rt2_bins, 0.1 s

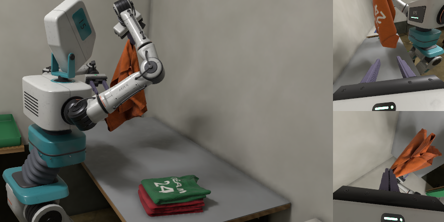R 411 -14 601, 61 56 -56, -73 12 -67, 2. L 460 356 267, -15 -91 -39, -99 16 -1, 61. Base. Camera -509 -1384 725, 62 74 -27, 78 -63 8

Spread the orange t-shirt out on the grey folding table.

0 129 126 127 131 134 120 251 127 127 128 128 128 128 133 128 128 128
